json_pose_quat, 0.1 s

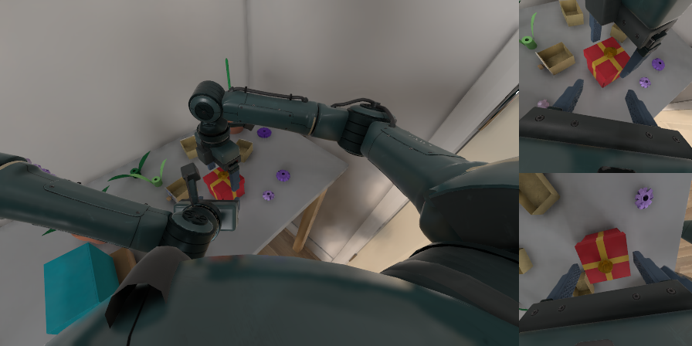R 465 -75 843, -4 1 -100, -93 -36 3, 92. L 383 -42 853, 66 -29 -69, -40 -91 -1, 75. Base. Camera 101 -29 1273, 59 -25 -77, -38 -92 0
{"right": {"position": [0.465, -0.075, 0.843], "rotation": [0.006, 0.826, -0.564, -0.020], "gripper": 0.092}, "left": {"position": [0.383, -0.042, 0.853], "rotation": [0.078, 0.900, -0.191, 0.384], "gripper": 0.075}, "base": [0.000, 0.000, 0.000]}

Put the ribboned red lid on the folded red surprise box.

{"right": {"position": [0.465, -0.076, 0.873]}, "left": {"rotation": [0.078, 0.900, -0.190, 0.384]}}
